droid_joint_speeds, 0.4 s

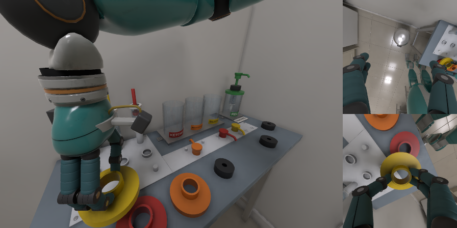R joints 95 49 -90 122 84 -73 -43, 348 -83 107, 0 0 -100, -72 69 0, 34, tips 0 -24 144, 12 27 146, -12 26 146. L joints 116 75 -86 88 -68 98 -51, 490 290 369, 0 0 -100, 0 -100 0, 126, tips 0 75 145, 12 -74 147, -12 -74 147. Torso joints 472. Base. Head -45 24. Camera 174 -65 294, 65 -64 -41, -70 -71 0

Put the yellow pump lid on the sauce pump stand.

[0.02, 0.75, 0.05, 0.20, 0.22, -0.01, -0.58, 0.85, 0.000, 0.004, -0.004, 0.000, -0.004, -0.003, 0.000, -0.004, -0.003, 0.00, 0.00, 0.00, 0.00, 0.00, 0.00, 0.00, 0.00, 0.000, 0.000, 0.000, 0.000, 0.000, 0.000, 0.000, 0.000, 0.000, 0.001, 0.000, 0.000, 0.000, 0.00, 0.00]
